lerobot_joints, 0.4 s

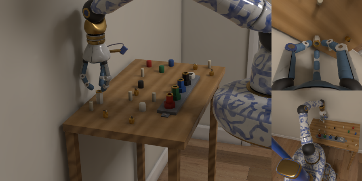R joints -29 55 -42 78 39 61 -113, 617 44 65, 1 1 -100, -6 100 1, 30, tips 0 -23 147, 20 11 147, -20 12 146. Torso joints 511. Base. Camera -12 1306 625, 34 -86 -38, -93 -35 -3
{"j1.pos": -28.6, "j2.pos": 54.6, "j3.pos": -41.7, "j4.pos": 77.9, "j5.pos": 38.6, "j6.pos": 61.5, "j7.pos": -112.9, "grip.pos": 21, "thumb_x.pos": 0.0, "thumb_y.pos": -23.1, "thumb_z.pos": 146.6, "index_x.pos": 20.3, "index_y.pos": 11.4, "index_z.pos": 146.9, "middle_x.pos": -20.3, "middle_y.pos": 11.6, "middle_z.pos": 146.1, "t1.pos": 511.4, "forward.pos": 0.0, "left.pos": 0.0, "turn_left.pos": 0.0}

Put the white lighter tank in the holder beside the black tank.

{"j1.pos": -28.0, "j2.pos": 56.3, "j3.pos": -40.3, "j4.pos": 78.5, "j5.pos": 39.3, "j6.pos": 59.1, "j7.pos": -113.4, "grip.pos": 22, "thumb_x.pos": 0.0, "thumb_y.pos": -22.9, "thumb_z.pos": 146.5, "index_x.pos": 20.8, "index_y.pos": 11.7, "index_z.pos": 146.9, "middle_x.pos": -20.2, "middle_y.pos": 11.4, "middle_z.pos": 146.2, "t1.pos": 511.4, "forward.pos": 0.0, "left.pos": 0.1, "turn_left.pos": 0.0}
